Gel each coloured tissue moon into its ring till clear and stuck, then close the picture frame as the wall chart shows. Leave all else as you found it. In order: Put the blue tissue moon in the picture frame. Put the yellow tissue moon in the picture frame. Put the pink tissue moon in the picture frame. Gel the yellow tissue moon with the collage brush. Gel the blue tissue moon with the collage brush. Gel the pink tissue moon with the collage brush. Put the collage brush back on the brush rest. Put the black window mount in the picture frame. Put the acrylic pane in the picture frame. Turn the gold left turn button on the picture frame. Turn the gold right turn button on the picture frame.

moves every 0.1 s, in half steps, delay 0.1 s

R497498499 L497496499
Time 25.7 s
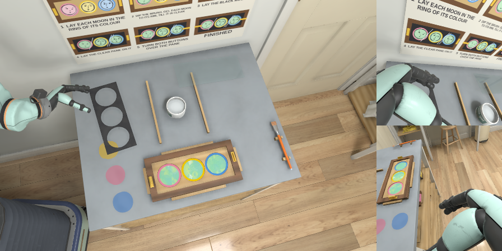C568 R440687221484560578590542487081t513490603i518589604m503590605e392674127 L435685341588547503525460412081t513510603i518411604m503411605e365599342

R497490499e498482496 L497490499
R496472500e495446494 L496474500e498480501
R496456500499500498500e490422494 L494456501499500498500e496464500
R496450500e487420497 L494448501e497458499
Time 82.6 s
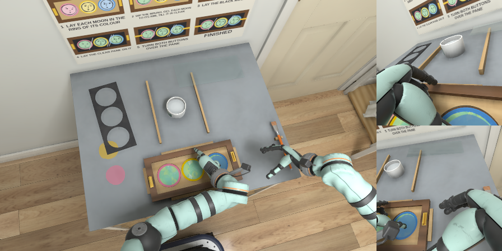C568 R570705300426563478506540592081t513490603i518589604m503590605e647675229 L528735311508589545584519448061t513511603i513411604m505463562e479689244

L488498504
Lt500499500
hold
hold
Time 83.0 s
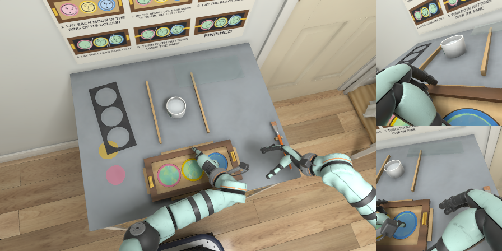C568 R570705300426563478506540592081t513490603i518589604m503590605e647675229 L527735312508589545584518448061t513511603i513411604m505463562e478689244

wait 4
Lt499499500
hold
hold
Lt499498500
hold
hold
L497498499t499498500
Lt499497500
Lt500496501
hold
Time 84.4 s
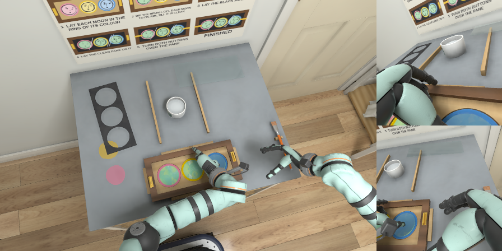C568 R570705299426563478506540592081t513490603i518589604m503590605e647675229 L527735312508589545584518448059t513508603i513411604m505463562e478689244

hold
hold
hold
Lt499498500
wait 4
L496482497
L492466497e488494508
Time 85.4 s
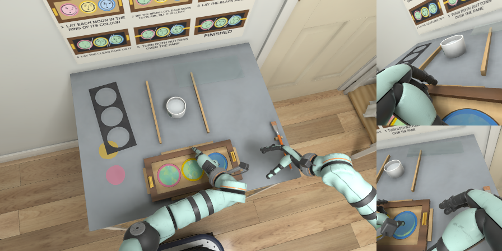C568 R570705299426563478506540592081t513490603i518589604m503590605e647675229 L527735312508589545584518448056t514506603i513411604m505463562e478689244

L482456495t500504500e476494510
L469450495500502500500t500505500
L446462500497508499500e439512499
L423480507496514500500e414510498
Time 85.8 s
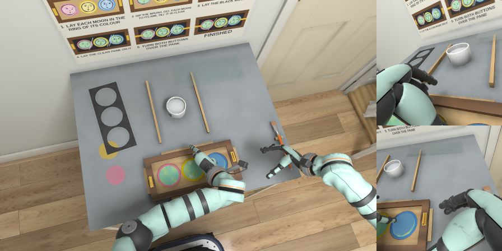C568 R570705300426563478506540592081t513490603i518589604m503590605e647675229 L523726311509589545583518448059t513509603i513411604m505463562e472689246

L410490511496518500500
L406496513495522498500e394492494
L406500513495522498500e399488485
L406498513496520500500
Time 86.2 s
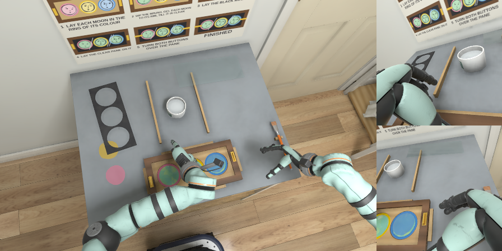C568 R570705300426563478506540592081t513490603i518589604m503590605e647675228 L502724314516591539574515434061t513510603i513411604m505463562e445689244

L404498514493520499500
L404500514493522499500
L404498514495522498500e414452480
L404496514495522498500e422448478
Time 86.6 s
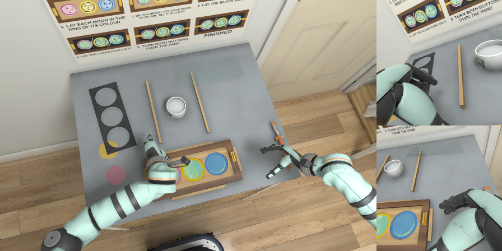C568 R570705299426563478506540592081t513490603i518589604m503590605e647675228 L484725317522592532564512424061t513510603i513411604m505463562e429683241

L406498513493522499500e432452476
L406500513493520499500e443456475
L405498516495520498500e450458476
L407498515495520498500e459458480
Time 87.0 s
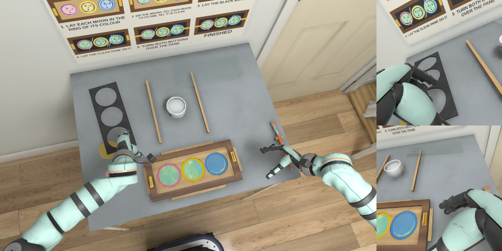C568 R570705300426563478506540592081t513490603i518589604m503590605e647675228 L460725321527594523549507413061t513510603i513411604m505463562e411670234

L414502511495516498500
L422504510496512497500
L428508509
L438510506500504500500
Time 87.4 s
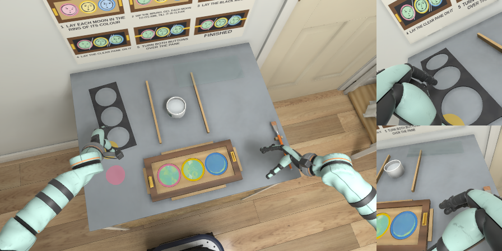C568 R570705300426563478506540592081t513490603i518589604m503590605e647675228 L444726324531594517539504408061t513510603i513411604m505463562e406665231

L451510504
L466506503
L482502500
hold
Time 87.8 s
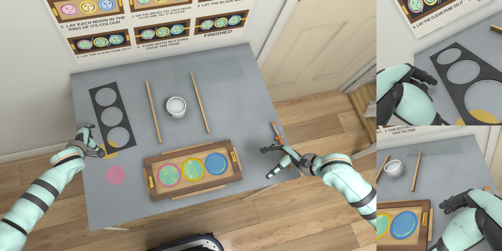C568 R570705299426563478506540592081t513490603i518589604m503590605e647675228 L432729325531594516537503407061t513510603i513411604m505463562e404664230

hold
hold
hold
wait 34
L501514497
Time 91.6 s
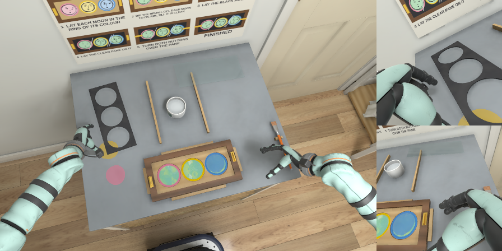C568 R570705299426563478506540592081t513490603i518589604m503590605e647675228 L432729325531594516537504407061t513510603i513411604m505463562e404664230

L501530497500502500500
L501532497
L501526497
L501522497
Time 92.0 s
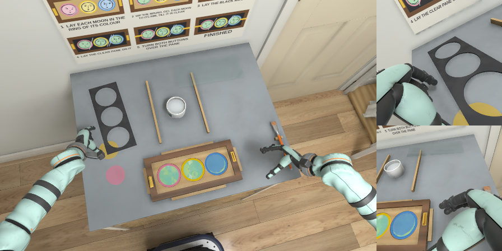C568 R570705300426563478506540592081t513490603i518589604m503590605e647675228 L432735325531594515536503407061t513510603i513411604m505463562e407668231

L501518497500502500500
L502510499500508500500
L506502499500516500500
L509502500501520502500
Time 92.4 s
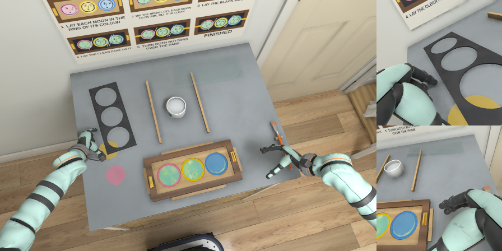C568 R570705299426563478506540592081t513490603i518589604m503590605e647675228 L433739325532594514532503405061t513511603i513411604m505463562e408668232

L508500503501522502500
L507500501500522500500e510482520
L509500500502522499500t498499500
L509500500503522501500
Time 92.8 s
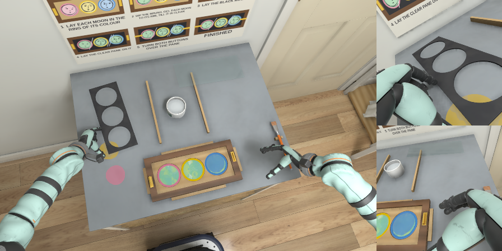C568 R570705299426563478506540592081t513490603i518589604m503590605e647675228 L435739326533594509518503402062t514511603i513411604m505463562e409665235

L509500500501522502500
L508500498500522500500t497498500
L508500498502522499500
L508500498502518499500
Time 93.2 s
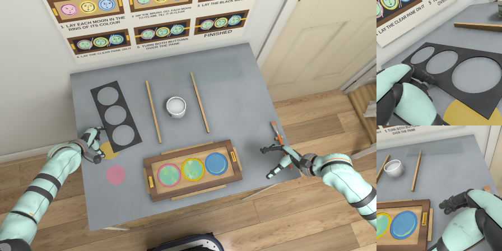C568 R570705299426563478506540592081t513490603i518589604m503590605e647675228 L437739326534594503502503400062t514511603i513411604m505463562e411668236

L505498497500514500500
L498490496500504500500t497498500
L492478497502490499500
L493470499501478502500t500500501
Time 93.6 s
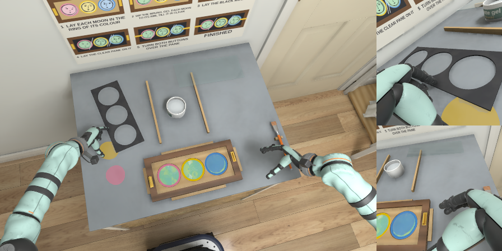C568 R570705300426563478506540592081t513490603i518589604m503590605e647675228 L437738326534594501494503400060t511510603i513411604m505463562e411669235

L498470496500472500500
L502474495502474499500t502501500e488446508
L502480495502480499500e495460507
L501486497499488498500
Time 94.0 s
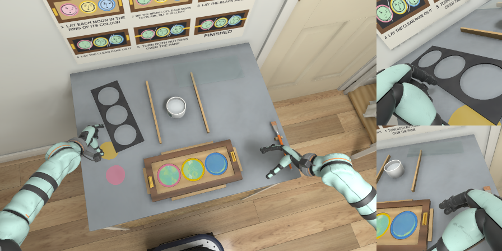C568 R570705299426563478506540592081t513490603i518589604m503590605e647675228 L437733326533594507511504401060t512510603i513411604m505463562e408659236

hold
L499498498500500500500
hold
hold
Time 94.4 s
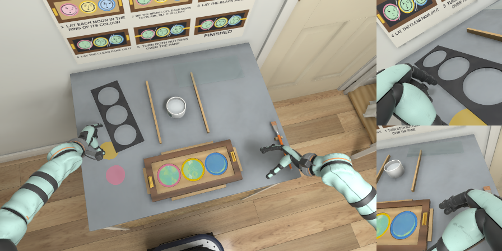C568 R570705300426563478506540592081t513490603i518589604m503590605e647675228 L436731326533594509516504401061t513511603i513411604m505463562e408657236

hold
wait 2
L502498495
hold
hold
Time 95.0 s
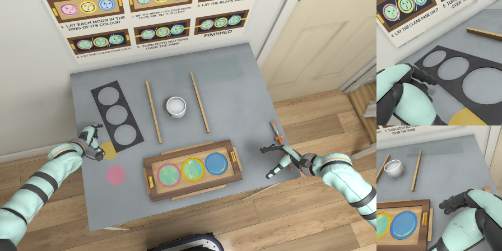C568 R570705299426563478506540592081t513490603i518589604m503590605e647675228 L437732326533594509516504401061t513511603i513411604m505463562e407657236

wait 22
L499498494498490501500
L498498492498478501500
L496498491499472503500
L495498489499468503500
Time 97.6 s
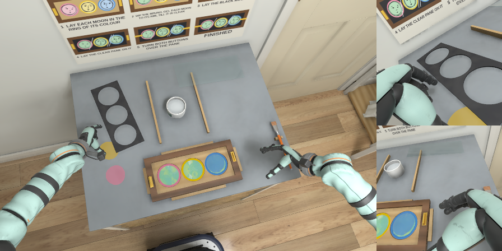C568 R570705300426563478506540592081t513490603i518589604m503590605e647675228 L436732325532594511527503404061t513511603i513411604m505463562e406659234

L495500489499466503500
L493500490501466502500
L496500491501466502500
L496500491499466503500
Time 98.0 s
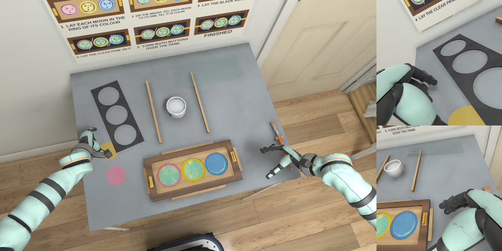C568 R570705299426563478506540592081t513490603i518589604m503590605e647675228 L434732324526595519550503414061t513511603i513411604m505463562e406664232

L496500491499466503500
L496498491499466503500e512510510
L495498489499466503500e512508512
L496500491499466503500e515512513
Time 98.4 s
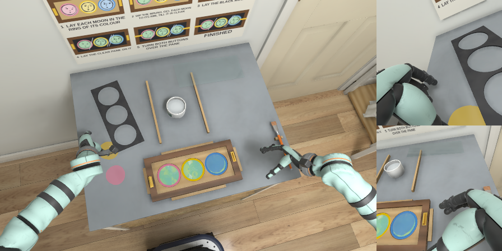C568 R570705300426563478506540592081t513490603i518589604m503590605e647675228 L433733322519595524571503430061t513511603i513411604m505463562e408667233

L496500491498466501500
L496500491498468501500
L495500489499468503500
L495500489499466503500
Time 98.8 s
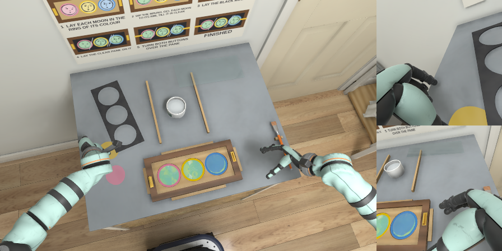C568 R570705300426563478506540592081t513490603i518589604m503590605e647675228 L432733321513596526585503448061t513511603i513411604m505463562e411669235

L496500491497466504500
L496500491497466504500
L496500491499466503500
L496500491499466503500e528506520
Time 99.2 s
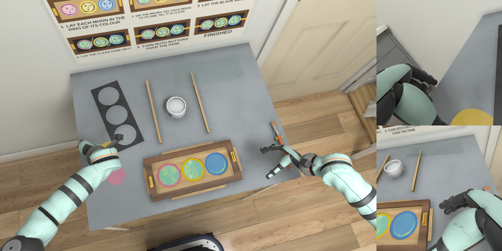C568 R570705300426563478506540592081t513490603i518589604m503590605e647675228 L431734319502596527597505475061t513511603i513411604m505463562e417673239

L496500491499468503500
L496502491499468503500
L495504494499472503500
L496510496498478501500e530524507
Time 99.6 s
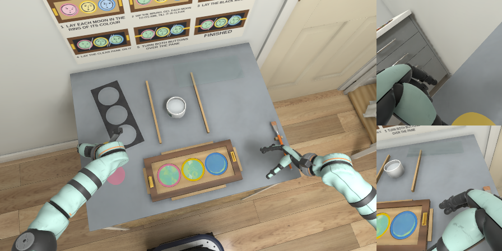C568 R570705300426563478506540592081t513490603i518589604m503590605e647675228 L429735317494596526600506499061t513511603i513411604m505463562e423675242

L497516495498486501500e523526502
L497518495e513514500
L487508491
L473502487
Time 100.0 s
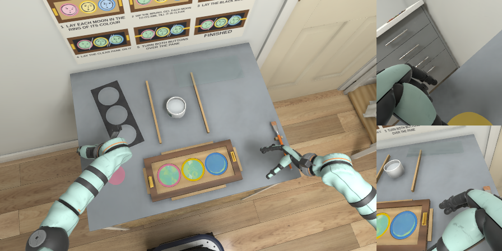C568 R570705300426563478506540592081t513490603i518589604m503590605e647675228 L428738317491597525599507508061t513511603i513411604m505463562e425678242

L465502484
L462500481
L459500480t497498500
L460500482
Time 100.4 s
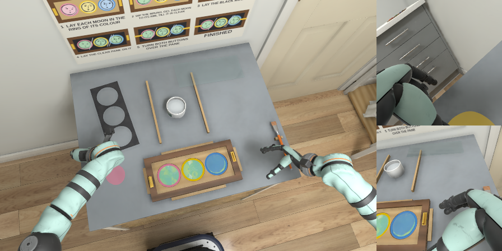C568 R570705299426563478506540592081t513490603i518589604m503590605e647675228 L421738314492596525599506508062t515512603i513411604m505463562e419678238

L462500481
L462500481
L462500483t497497500
L470500484
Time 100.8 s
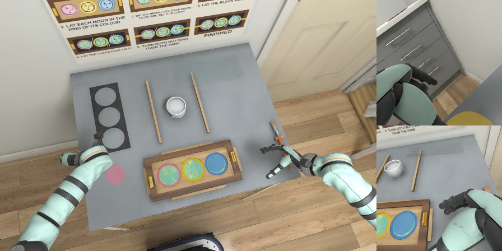C568 R570705299425563478506540592081t513490603i518589604m503590605e647675228 L413738310492596525599506508062t513511602i513411604m505463562e414677233

L481500489t497495501
Lt498494502
L496492497t498493502
L496482497t498492502
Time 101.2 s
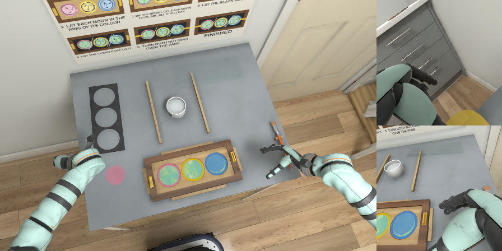C568 R570705299426563478506540592081t513490603i518589604m503590605e647675228 L410738309492596525599506508061t513511602i513411604m505463562e413676232

L499478498t500499501e494486501
L501478497t501505499
L499484498
L499492498t501504499
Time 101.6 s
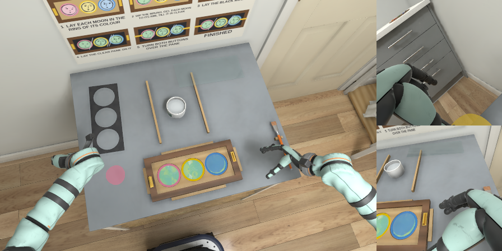C568 R570705300426563478506540592081t513490603i518589604m503590605e647675228 L410734309491596525599507508058t512507604i513411604m505463562e411674232

hold
hold
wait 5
L498498496504498489500t500490502i500510502
L498498496507496479500t500485501i500516501
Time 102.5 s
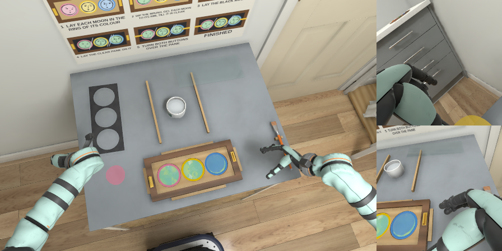C568 R570705300426563478506540592081t513490603i518589604m503590605e647675228 L410734309492596525600506508060t512510603i513411604m505463562e410674231

L497500495509494473500t500485501i500515501
L499500494511494468500t500489500i500505500
L499500494510494466500t500496500i500504500
L497500495510492466500t500498500i500504500
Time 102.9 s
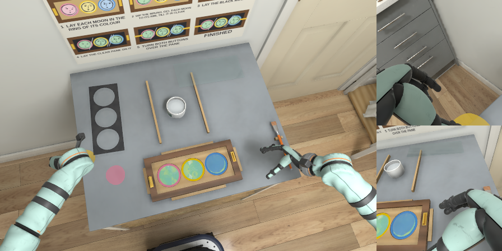C568 R570705299426563478506540592081t513490603i518589604m503590605e647675228 L410735308512594532598483512036t513493605i513427605m505463562e406673226

L497500495511492468500t500495500i500508500m500500499
L498500496511494468500t500501500i500501500m500500501
L499500494510494466500t500496500i500504500m500501500
L499500494510494466500t500501500i500498500m500500501
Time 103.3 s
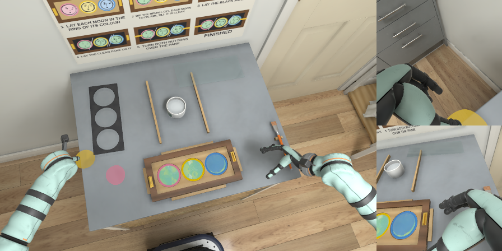C568 R570705299426563478506540592081t513490603i518589604m503590605e647675228 L411735308531587539591461515030t513491605i513433605m505463562e404674222

L499502494511494468500
L499502494511494468500t500501500
L498500496511494468500
L498502496511492468500
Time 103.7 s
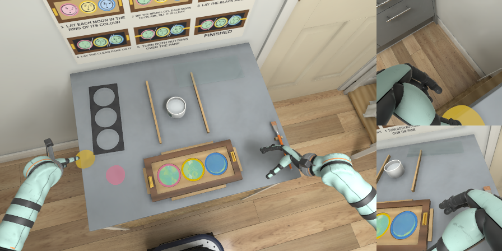C568 R570705299426563478506540592081t513490603i518589604m503590605e647675228 L411736307551571548575436515032t512491605i513431605m505463563e401676216

L500502496512492465500
L502502495512494465500
L502504495509494469500
L502506495509494473500
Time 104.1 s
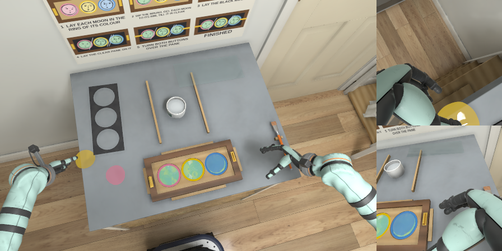C568 R570705299426563478506540592081t513490603i518589604m503590605e647675228 L412736307564552556555418513032t512491605i513431605m505463563e401679212

L508514498507496483500
L513518500
L509510500
L504502498500500500500
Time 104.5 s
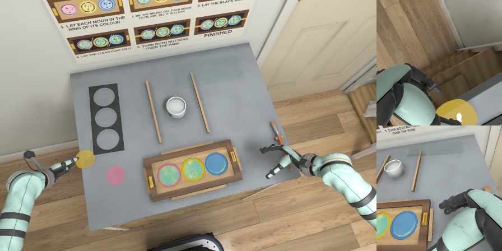C568 R570705299426563478506540592081t513490603i518589604m503590605e647675228 L413739307568543560546412511032t512491605i513431605m505463563e403682211

hold
hold
L504496500t500498500i500503500
L510496502t500496500i500505500
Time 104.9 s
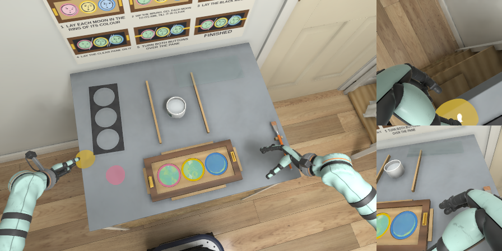C568 R570705299426563478506540592081t513490603i518589604m503590605e647675228 L414739307568543560546412511031t513491605i513431605m505463563e403683211

Lt500496500i500505500
Lt500496500i500505500
Lt500496500i500505500
Lt500496500i500505500
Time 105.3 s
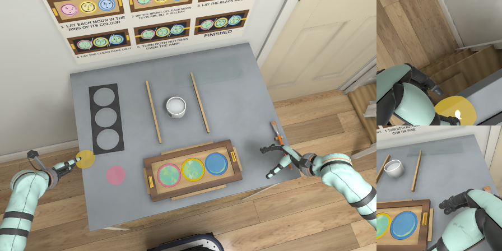C568 R570705300426563478506540592081t513490603i518589604m503590605e647675228 L415739308568543560546412511024t513487605i513437605m505463563e403683211

Lt500495500i500505500
Lt500495500i500505500
Lt500495500i500505500
Lt500495500i500505500
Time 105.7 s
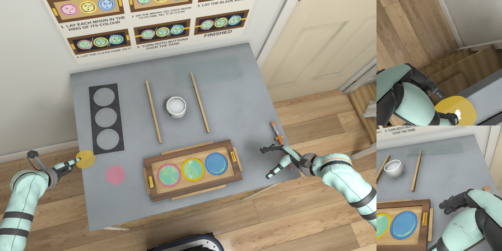C568 R570705299426563478506540592081t513490603i518589604m503590605e647675228 L415739308568543560546412511015t513481605i513444605m505463563e403683211

Lt500494500i500505500
Lt500494500i500505500
Lt500494500i500506500
Lt500494500i501506500
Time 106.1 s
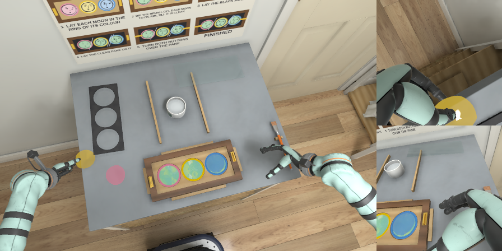C568 R570705299426563478506540592081t513490603i518589604m503590605e647675228 L415739308568543560546412511005t513474605i513450606m505463563e403683211

Lt500494500i501506500
Lt500494500i501506500
Lt500494500i501506499
Lt499494499i500504499
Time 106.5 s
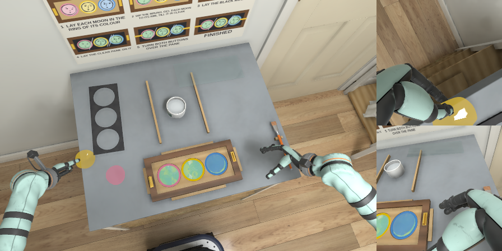C568 R570705299426563478506540592081t513490603i518589604m503590605e647675228 L415739308568543560546412511000t513468605i514456606m505463563e403683211

Lt500495498i501505498m500500499
Lt500495498i501506498m500500498
Lm500500497
hold
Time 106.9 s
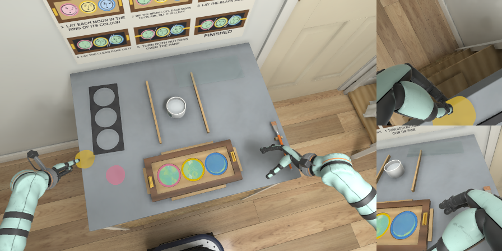C568 R570705299426563478506540592081t513490603i518589604m503590605e647675228 L415739308568543560546412511000t513467605i514456606m505463560e403683211

L500496500
hold
Lm500500499
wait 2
L501478497
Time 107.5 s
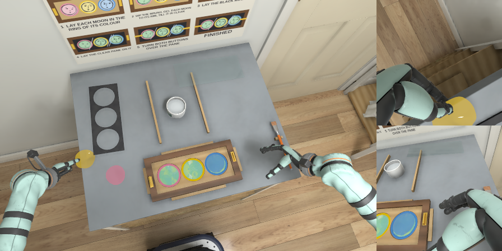C568 R570705299426563478506540592081t513490603i518589604m503590605e647675228 L415739308568543560546412511000t513467605i514456606m505463559e403683211

L498456496
L501442497e480466496
L510434497500502500500
L531438496500506500500
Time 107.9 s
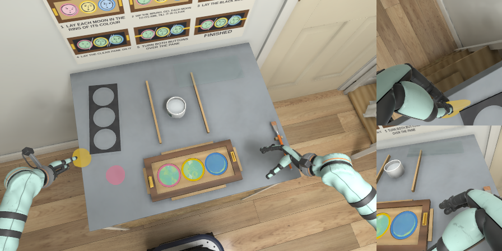C568 R570705299426563478506540592081t513490603i518589604m503590605e647675228 L416728307568543560546412511000t513467605i514456606m505463559e399676210

L555450495501510502500
L575466494500514504500
L590482493500518504500
L597490492500518504500
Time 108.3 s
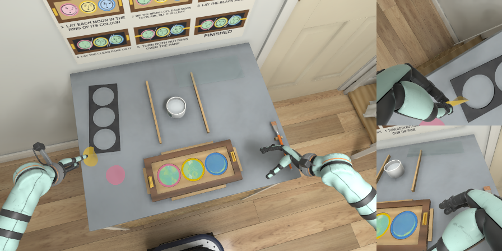C568 R570705299426563478506540592081t513490603i518589604m503590605e647675228 L432721306572545553550413506000t513467605i514456606m505463559e398673211

L598492494499516503500
L597492492499516503500
L597490492502518504500
L597492492502518504500
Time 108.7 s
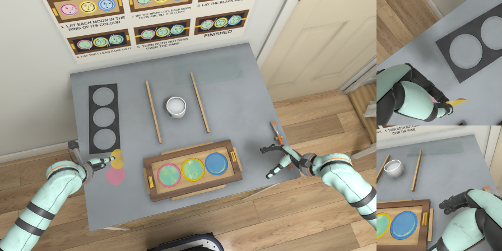C568 R570705300426563478506540592081t513490603i518589604m503590605e647675228 L451720305576547545552415501000t513467605i514456606m505463559e401675216

L597492492500516504500
L597490492500516504500
L597490492500518504500
L595492493500518504500e543514546
